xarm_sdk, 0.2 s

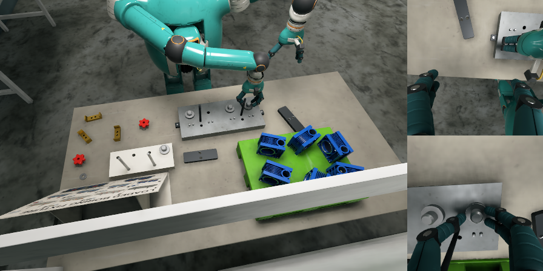R 378 244 60, 0 0 -100, 0 100 0, 32, tips 0 -25 145, 12 24 147, -12 24 146. L 305 380 221, 0 1 -100, 1 -100 -1, 126, tips 0 75 145, 12 -74 147, -12 -74 147. Base. Camera 949 -52 822, -50 7 -87, 17 99 -1
right.set_servo_cartesian([378.2, 243.8, 59.9, 180.0, 0.3, -179.9])
right.set_gripper_position(217)
right.move_thumb(0.0, -25.2, 145.1)
right.move_index(11.5, 24.1, 146.5)
right.move_middle(-11.5, 24.2, 146.2)
left.set_servo_cartesian([305.4, 379.9, 221.1, -179.7, 0.1, 0.3])
left.set_gripper_position(850)
left.move_thumb(0.0, 75.1, 145.4)
left.move_index(11.5, -74.1, 146.5)
left.move_middle(-11.5, -74.1, 146.5)
base.move(0.0, 0.0, 0.0)

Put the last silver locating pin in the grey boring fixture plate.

right.set_servo_cartesian([378.9, 243.2, 82.9, 179.9, 0.3, -179.9])
right.set_gripper_position(237)
right.move_thumb(0.0, -26.7, 145.2)
right.move_index(11.5, 25.7, 146.5)
right.move_middle(-11.5, 25.7, 146.1)
left.set_servo_cartesian([305.2, 380.0, 220.9, -179.7, 0.1, 0.3])
